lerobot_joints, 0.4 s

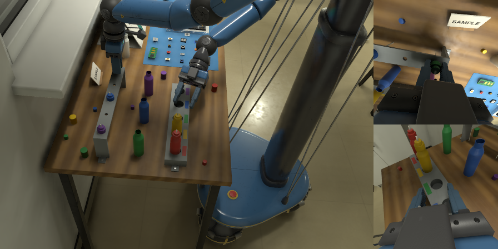R joints -35 -10 76 72 -32 -89, 346 105 67, 29 82 -50, 94 -34 0, 50. L joints -22 36 42 0 -79 23, 588 9 116, 0 0 -100, 2 -100 0, 24. Torso joints 765. Base. Camera 367 958 891, -3 -67 -74, -100 -4 8
{"right_j1.pos": -34.8, "right_j2.pos": -10.4, "right_j3.pos": 75.6, "right_j4.pos": 72.2, "right_j5.pos": -31.9, "right_j6.pos": -88.9, "right_grip.pos": 54, "left_j1.pos": -22.2, "left_j2.pos": 36.3, "left_j3.pos": 42.2, "left_j4.pos": -0.2, "left_j5.pos": -78.5, "left_j6.pos": 23.1, "left_grip.pos": 26, "t1.pos": 765.0, "forward.pos": 0.0, "left.pos": 0.0, "turn_left.pos": 0.0}

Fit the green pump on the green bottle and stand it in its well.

{"right_j1.pos": -34.8, "right_j2.pos": -10.3, "right_j3.pos": 75.6, "right_j4.pos": 72.2, "right_j5.pos": -32.0, "right_j6.pos": -89.0, "right_grip.pos": 54, "left_j1.pos": -21.9, "left_j2.pos": 32.6, "left_j3.pos": 63.4, "left_j4.pos": 0.1, "left_j5.pos": -95.6, "left_j6.pos": 27.0, "left_grip.pos": 0, "t1.pos": 765.0, "forward.pos": 0.0, "left.pos": 0.0, "turn_left.pos": 0.0}
